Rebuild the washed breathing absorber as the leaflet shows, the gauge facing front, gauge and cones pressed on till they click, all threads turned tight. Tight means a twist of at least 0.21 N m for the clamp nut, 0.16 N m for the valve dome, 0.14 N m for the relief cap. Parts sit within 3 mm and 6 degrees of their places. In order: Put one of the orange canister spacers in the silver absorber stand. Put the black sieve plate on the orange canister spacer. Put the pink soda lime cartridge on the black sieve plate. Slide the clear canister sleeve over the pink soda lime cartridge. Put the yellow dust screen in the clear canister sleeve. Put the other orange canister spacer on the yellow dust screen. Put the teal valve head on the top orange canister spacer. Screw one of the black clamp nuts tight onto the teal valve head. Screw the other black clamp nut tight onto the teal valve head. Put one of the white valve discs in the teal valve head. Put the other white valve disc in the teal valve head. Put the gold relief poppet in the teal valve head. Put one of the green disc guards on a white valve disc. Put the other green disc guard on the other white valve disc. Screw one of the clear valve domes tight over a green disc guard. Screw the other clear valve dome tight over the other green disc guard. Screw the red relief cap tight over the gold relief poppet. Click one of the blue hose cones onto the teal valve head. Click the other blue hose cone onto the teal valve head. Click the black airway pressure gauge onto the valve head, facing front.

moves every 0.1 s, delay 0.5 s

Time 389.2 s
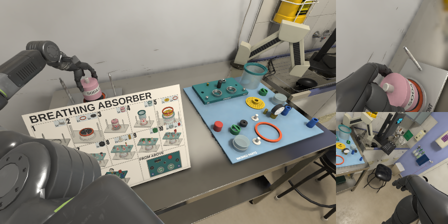C545 R633520232500600500567500574096t515488623i521606624m504606625r487607622l472604602e619535169 L408611404500600499469499405076t515496624i524406625m507405625r490457556l478459551e388567305 E541545

L501503499e500504498
L501503500
L501503500
L502503500
L502503500
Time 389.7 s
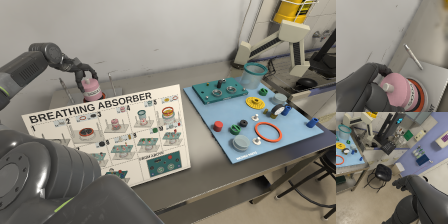C545 R633520232500600500567500574096t515488623i521606624m504606625r487607622l472604602e619535169 L408614405499600499469499405076t515496624i524406625m507405625r490457556l478459551e389566306 E541545

L502503500
L501503500
L501503499
L501503499
L501498500
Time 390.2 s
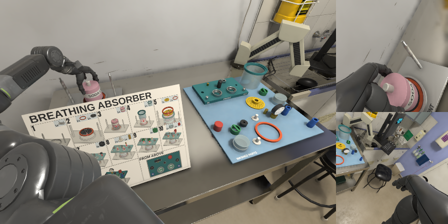C545 R633520232500600500567500574096t515488623i521606624m504606625r487607622l472604602e619534169 L408616405499600499469499405076t515496624i524406625m507405625r490457556l478459551e389567306 E541545

L501497500
hold
hold
hold
hold
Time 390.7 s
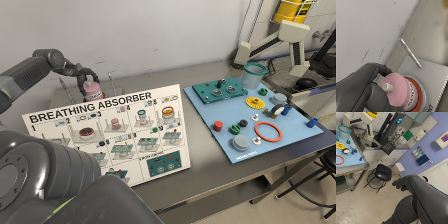C545 R633520233500600500567500574096t515488623i521606624m504606625r487607622l472604602e619534169 L408618405499600500469500405076t515496624i524406625m507405625r490457556l478459551e389567306 E541545

L501499499t501479499i498512501m500510500
L501498499t500495500i500503500m500502500
L501491499t500501500i500499500m500499500
L502483500t500501500i500498500m500499500
L503472500t500501500i500498500m500498500
L506466500t500501500i500498500m500497500
L515472502500500500500t500509500i500494500m500493500r500502503l500500502
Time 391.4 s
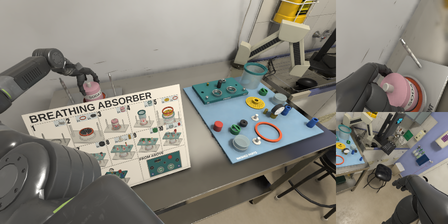C545 R633520233500600500567500574096t515488623i521606624m504606625r487607622l472604602e619534169 L408618405499600500469499405076t515497624i524406625m507405625r490457556l478459551e389567306 E541545

L524481505t500509500i500493500m500493500r500503504l500501503
L523491505i500497500m500497500r500502506l501502506
L518497503500500499500t500501500i500502500m500501500l500501503
L509499501r500500503
L503499500m500502500r500500502l500500502
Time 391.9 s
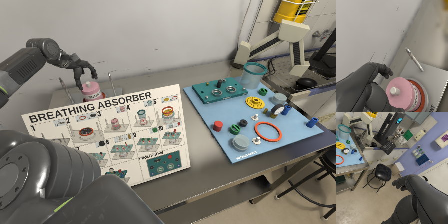C545 R633520233500600500567500574096t515488623i521606624m504606625r487607622l472604602e619534169 L409608405499600500469499405081t515499624i524403625m507403625r490457556l478459551e389566306 E541545

Lr500500502
Lr500500502
Lr500500502l501500502
Lr500500502
hold
